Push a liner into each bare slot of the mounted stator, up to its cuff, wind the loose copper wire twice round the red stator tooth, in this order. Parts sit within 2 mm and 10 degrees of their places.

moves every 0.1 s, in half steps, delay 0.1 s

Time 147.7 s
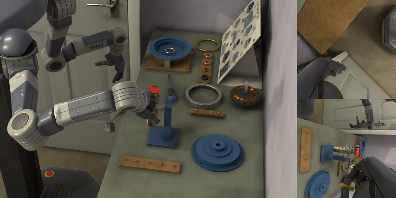C538 R507739542568572514461520590000t520536606i519553607m507546562r490543556l478541551e415726510 L448832734433568531432427512096t515512623i521394624m504394625r488393622l472396602e395791700

R543394568498500492500t500507496i501494497e553434521
R540402579501500493500t500505498i501496498e554438527 Le501500502
R543412588500502491500e554444531
R550426593500502491500t500505497e567460542
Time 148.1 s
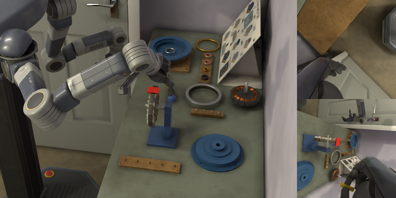C538 R517716557572568513463523590000t519536606i519553608m507546562r490543556l478541551e427712515 L449832734433568531432427512096t515512623i521394624m504394625r488393622l472396602e395791700

R567456591498502492500t500507496i501494496e582482555
R588484583497502490500t500508496i501493496e585488565
R603520564497502490500t501509495i502492495e572496563
R606552541496502493500t501510495i502491495
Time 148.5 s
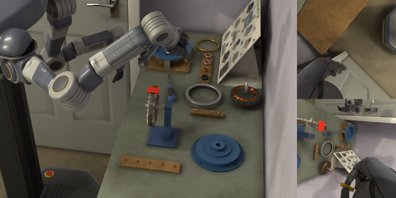C538 R535709576576564510465526590000t519536606i519553608m507546562r490543556l478541551e444706527 L449832734433568531432427512096t515512623i521394624m504394625r488393622l472396602e395791700

R598578523496504493500t501511494i501490494
R587596513496504493500i499489493
R575606511495504496500e537542546
R563614515495504496500i500489494e532542541
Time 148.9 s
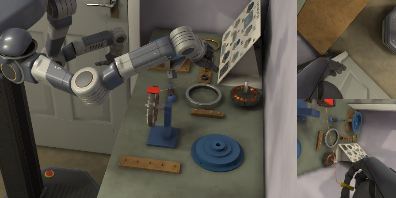C538 R556727582579561507469530590000t519537606i520553608m507546562r490543556l478541551e456711540 L449832734433568531432427512096t515512623i521394624m504394625r488393622l472396602e395791700

R550618520495504496500e524550535
R540622526495502496500
R527620540495498496500
R518610556495496498500
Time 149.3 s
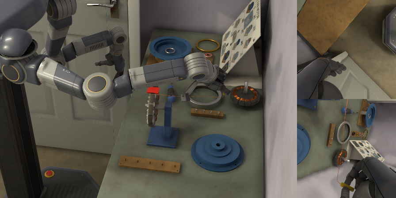C538 R567754587580560503471534590000t519537606i519553608m507546562r490543556l478541551e462722548 L448832734433568531432427512096t515512623i521394624m504394625r488393622l472396602e395791700

R512572587495496498500
R506530616496496497500e523506561
R494506623497494499500e518494556
R485498612499492498500t501507497i501493496e516496548
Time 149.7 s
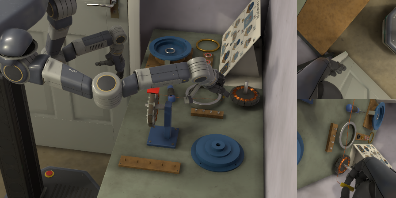C538 R570767608581559504468537587000t519537606i519553608m507546562r490543556l478541551e466729560 L449832734433568531432427512096t515512623i521394624m504394625r488393622l472396602e395791700

R482500586499494498500t500504498i500496498e510498534
R481500559500496500500
R487498530
R493498508502498499500
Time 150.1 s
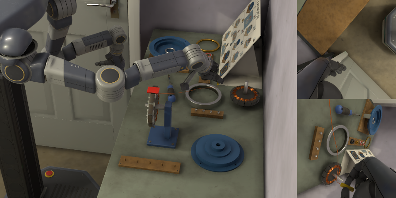C538 R566767625580559507465538586000t519536606i519553608m507546562r490543556l478541551e468728567 L449832734433568530432427512096t515512623i521394624m504394625r488393622l472396602e395791700

hold
hold
hold
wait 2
R500500500
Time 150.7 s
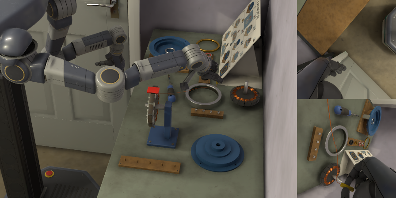C538 R566767626581559508465538586000t519536606i519553608m507546562r490543556l478541551e468729567 L449832734433568531432427512096t515512623i521394624m504394625r488393622l472396602e395791700

hold
R497498499
hold
hold
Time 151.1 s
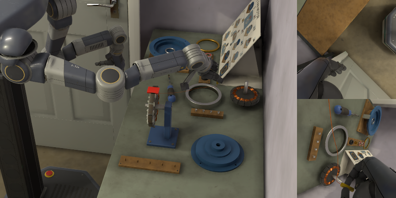C538 R566768626581559508465538586000t519536606i519553608m507546562r490543556l478541551e468729568 L449832734433568531432427512096t515512623i521394624m504394625r488393622l472396602e395791700

R483498530500498500500
R467498564499494503500
R446498592498490505500
R429496602498488508500
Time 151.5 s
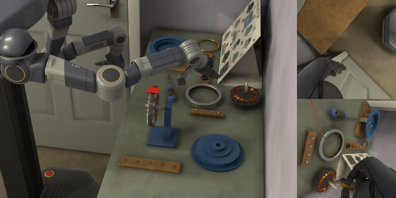C538 R562768635579560510461537584000t519536606i519553608m507546562r490543556l478541551e468729569 L449832734433568531432427512096t515512623i521394624m504394625r488393622l472396602e395791700

R414496599498488508500e502492512
R403494589499486507500e502490503
R391494575499484507500e498496492
R384490563499484507500e498496488
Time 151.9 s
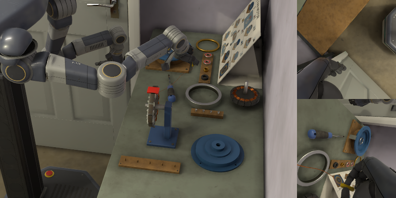C538 R542767657575564517451536579000t519536606i519553608m507546562r490543556l478541551e469727571 L449832734433568530432427512096t515512623i521394624m504394625r488393622l472396602e395791700

R382472548499486507500t501506497i501495497e498480480
R387446532498488505500t501507496i501494496 Le502502499
R399418513498490505500t501508496i501493496
R416396494499492503500t501509495i502492495
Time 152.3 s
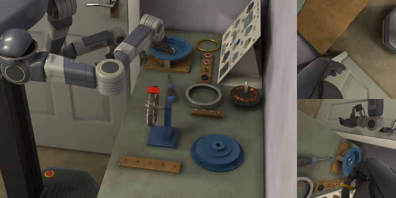C538 R517759666570568523442535573000t519536606i519553608m507546562r490543556l478541551e469723568 L449832734433568530432427512096t515512623i521394624m504394625r488393622l472396602e395791700

R428388474499494503500t501510495i502491495
R439384456499494503500t502511495i502490494e485446460
R448386440498494501500t502510495e478444453
R453392428e472452447
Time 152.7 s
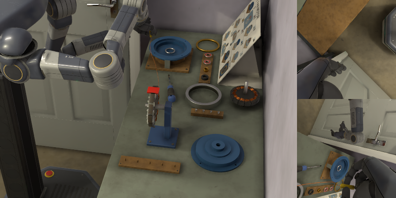C538 R502735660568569526438534570000t518537605i519553608m507546562r490543556l478541551e466711561 L449832734433568530432427512096t515512623i521394624m504394625r488393622l472396602e395791700

R450404416498496501500e467462441
R445420410497492499500e462472436
R424454414494492501500e461488435
R403492426491492505500e461500439
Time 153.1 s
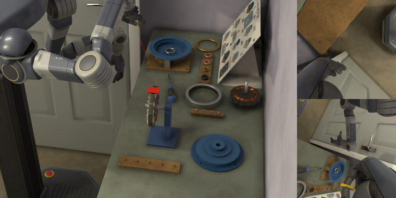C538 R490717642567569528435536567000t519537605i519553608m507546562r490543556l478541551e459702548 L449832734433568530432427512096t515512623i521394624m504394625r488393622l472396602e395791700

R393530448491490505500e466514448
R392562467491490505500e473526456
R401584480491490505500e480536465
R413598485491490508500e484538472
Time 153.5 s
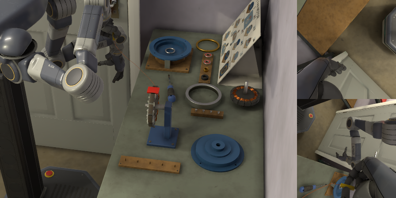C538 R468726632563573527430538560000t519537605i519553608m507546562r490543556l478541551e452705536 L448832734433568531432427512096t515512623i521394624m504394625r488393622l472396602e395791700

R428610486491492508500e487544477
R442616482489494509500e489548481
R455620477486496508500e488542484
R468624472483496507500e489538485
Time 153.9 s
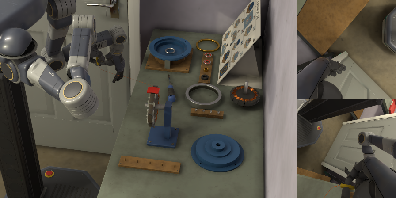C538 R454752628557578524425539553000t518537605i519553608m507546562r490543556l478541551e449714530 L449832734433568531432427512096t515512623i521394624m504394625r488393622l472396602e395791700

R483624466485498506500e481546483 Le503502501
R499624462488498502500e472554475
R518622458492500491500e459550468
R533620456495500480500
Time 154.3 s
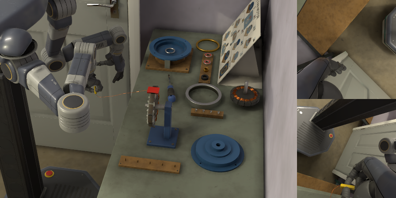C538 R452780620556581517423543547000t518537605i519553608m507546562r490543556l478541551e445725526 L449832734433568531432427512096t515512623i521394624m504394625r488393622l472396602e395791700

R550614458495500471500
R564608464491500464500
R578594472491498459500
R582576479493498458500
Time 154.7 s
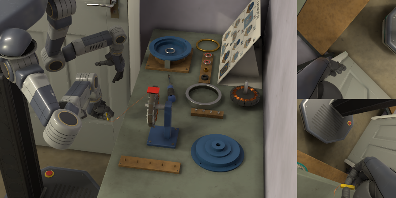C538 R465804612573567514435562545000t518537605i519553608m507546562r490543556l478541551e436736522 L448832734433568531432428512096t515512623i521394624m504394625r488393622l472396602e395791700

R571556488493500463500
R553538493493500472500
R532518496495500482500
Rt501510495
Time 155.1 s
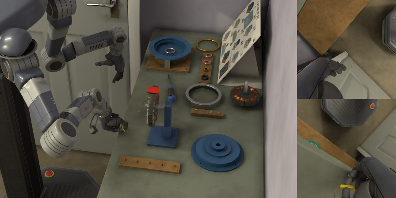C538 R478813611587548514451577541000t518536605i519552608m507546562r490543556l478541551e433747524 L448832734433568531432428512096t515512623i521394624m504394625r488393622l472396602e395791700

hold
hold
R514508492t501508497i501493496
Rt501503499i501498499
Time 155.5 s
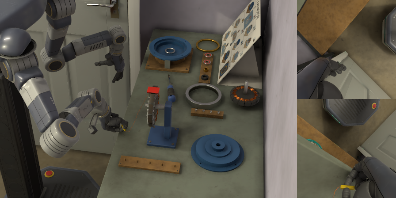C538 R478813611587548514451577540000t517536605i519552608m507546562r490543556l478541551e433747524 L448832734433568531432428512096t515512623i521394624m504394625r488393622l472396602e395791700

Rt501499500i500501500
Rt501498500i500503500
Rt500497500i499504500
Rt500496499i499506500
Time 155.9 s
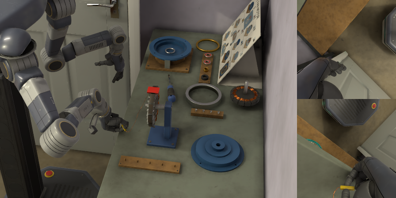C538 R478813611587548514451577540000t517533606i519552607m507546562r490543556l478541551e433747524 L448832734433568531432428512096t515512623i521394624m504394625r488393622l472396602e395791700

Rt500488501i498519501m500499505r500498504l500499501
Rt497479503i496532500m500498507r500499504l501498505
Rt497479511i495543508m500497506r500498507l501499504
Rt498488509i495545508m500500505
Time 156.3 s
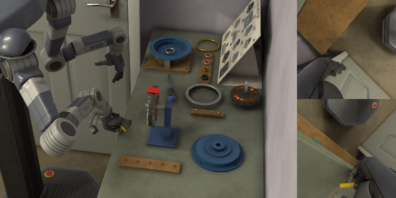C538 R479812610587547514452578540020t515516609i519559603m507544568r490541560l478540554e433746524 L448832734433568531432428512096t515512623i521394624m504394625r488393622l472396602e395791700

Rt500496505i496545507m500501504r500501503l500500502
Ri497546502m500501504r500500502
Ri498546500r500500502l500500502
Rt499500500i499545498
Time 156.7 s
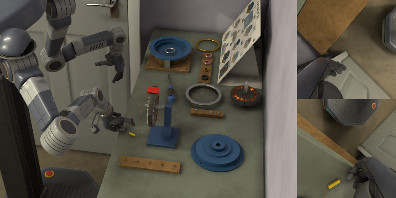C538 R480811609587548514451577540033t515509616i516569615m507544573r490541564l478540557e434744523 L448832734433568531432428512096t515512623i521394624m504394625r488393622l472396602e395791700

Rt500501500r500500501l501500502
Rr500500501
R499524503498504497500t501500500i500544496
R492520502l500499501
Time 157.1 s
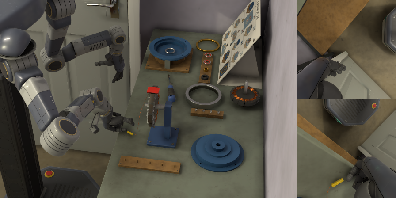C538 R480811609587548514451577540033t515510616i516570616m507544574r490540566l479540559e434744523 L448832734433568531432428512096t515512623i521394624m504394625r488393622l472396602e395791700

R479512500i501544496
R453496499i502542495
R433478494
R433462492
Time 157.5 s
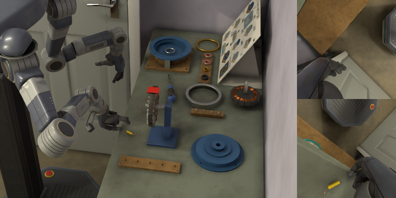C538 R473809609587548514451577541045t515509616i514593617m507544574r490540566l478539560e431745522 L449832734433568530432427512096t515512623i521394624m504394625r488393622l472396602e395791700

R446446494i500491501
R460454495i498476503
R477470497i499477503
R490486499i499487501
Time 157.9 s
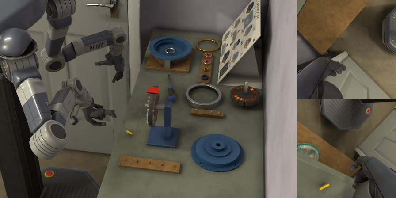C538 R462799608588547513453578541045t515509616i515593616m507544574r490540566l478539560e426744519 L448832734433568531432427512096t515512623i521394624m504394625r488393622l472396602e395791700

hold
hold
hold
hold
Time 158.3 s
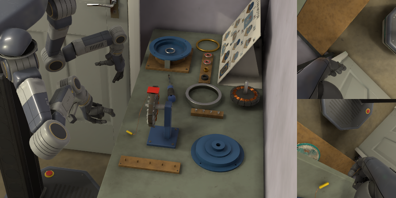C538 R462798608588546512453578541040t515509616i515585617m507544574r490540566l478539560e426743519 L448832734433568531432427512096t515512623i521394624m504394625r488393622l472396602e395791700

hold
R499502503
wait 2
R500500500
Re495506498
